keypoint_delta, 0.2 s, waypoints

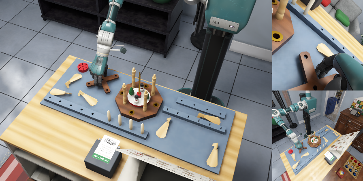R -164 1113 975, -1 100 2, -37 1 -93, 48, tips 15 14 124, 23 77 125, 7 76 125, -10 41 64, -21 40 57. Base. Camera 1948, 1 78 63, 100 -1 0

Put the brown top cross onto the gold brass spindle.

R501484499495500485507500514t501520497i500488498m499488497r500500498l501500498 B500500500
